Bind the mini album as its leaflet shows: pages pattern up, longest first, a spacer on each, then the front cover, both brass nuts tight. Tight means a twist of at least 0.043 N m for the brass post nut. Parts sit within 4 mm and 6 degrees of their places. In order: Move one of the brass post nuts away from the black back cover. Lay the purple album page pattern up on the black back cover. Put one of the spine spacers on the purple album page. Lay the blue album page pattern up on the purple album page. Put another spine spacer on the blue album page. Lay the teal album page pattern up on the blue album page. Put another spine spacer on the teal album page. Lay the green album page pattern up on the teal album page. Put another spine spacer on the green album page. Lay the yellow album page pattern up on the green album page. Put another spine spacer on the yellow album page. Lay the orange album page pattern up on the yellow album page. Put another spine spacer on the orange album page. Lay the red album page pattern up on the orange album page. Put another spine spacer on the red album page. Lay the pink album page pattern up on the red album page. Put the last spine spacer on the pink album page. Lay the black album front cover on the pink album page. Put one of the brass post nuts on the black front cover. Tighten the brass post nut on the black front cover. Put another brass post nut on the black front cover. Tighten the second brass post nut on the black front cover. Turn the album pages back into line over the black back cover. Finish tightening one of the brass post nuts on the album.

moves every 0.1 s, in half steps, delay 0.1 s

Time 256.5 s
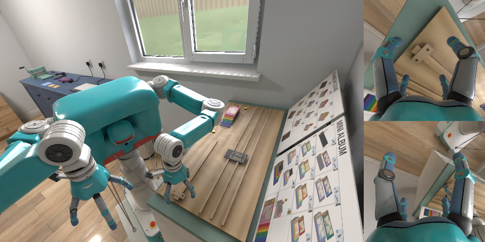C533 R432597314499600500580501560126t500427623i572500623m500572623r428500623e369575300 L474637348500600501417499555110t500562623i561500624m500438623r438500623e516594408

hold
hold
hold
hold
Li501500499
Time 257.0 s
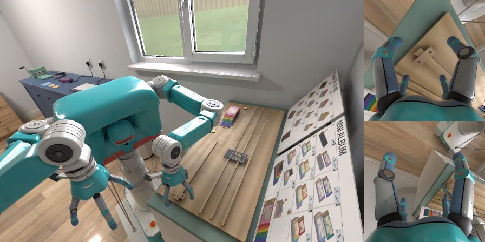C533 R432597314499600500580501560126t500427623i572500623m500572623r428500623e369575300 L474637347500600500416500554110t500562623i561500624m500438623r438500623e514594406

Lt500501500i507500499m500498500r494500499
Lt500505500i514500497m500495500r485500496
Lt500508500i525500491m500491500r473500491
Lt500509500i524500489m500491500r473500488
Li519500490
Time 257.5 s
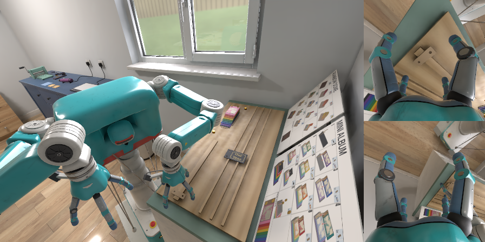C533 R432597314499600500580501560126t500427623i572500623m500572623r428500623e369575300 L474637347500600500416500554121t500567623i575500621m500433623r423500620e515594406

Li510500494r491500493
Li505500497
Li503500497
L500498500t500496500m500504500
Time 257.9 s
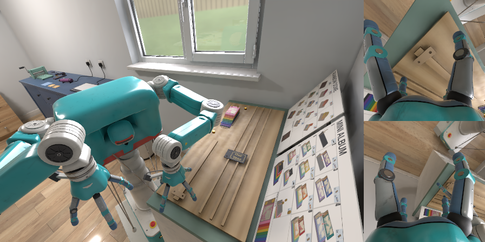C533 R432597314499600500580501560126t500427623i572500623m500572623r428500623e369575300 L474637347500600500416500554126t500573623i594500611m500427623r405500610e515594406

L500504500t500488500i501500499m500512500
L500512500
L500516502t500490499m500510499
L500518502500502500500t500493499m500510499
